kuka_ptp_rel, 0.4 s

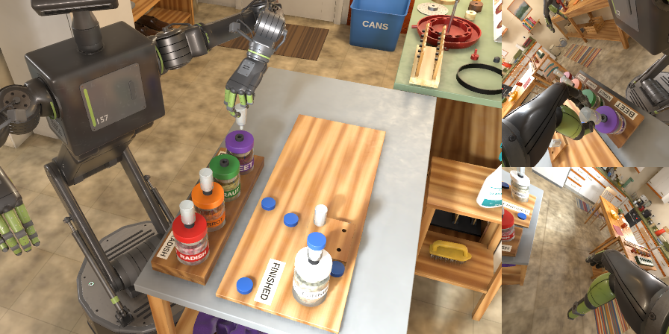R joints 53 83 -12 127 87 -98 39, 358 -351 281, 0 0 -100, 100 0 0, 96, tips 15 -12 123, 21 106 124, 4 106 125, -13 107 122, -28 104 102. L joints 112 85 -87 127 128 -78 -35, 298 250 236, 1 1 -100, -17 99 1, 25, tips 14 -26 124, 24 -65 125, 6 -66 125, -10 -43 56, -22 -42 51. Torso joints 376. Base. Camera 1112 -414 991, -56 48 -68, 65 76 0

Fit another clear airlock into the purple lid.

L: PTP_REL {A1 -0.67, A2 0.39, A3 -0.26, A4 0.30, A5 -0.08, A6 0.69, A7 -1.05}
L: GRIP(10.0)
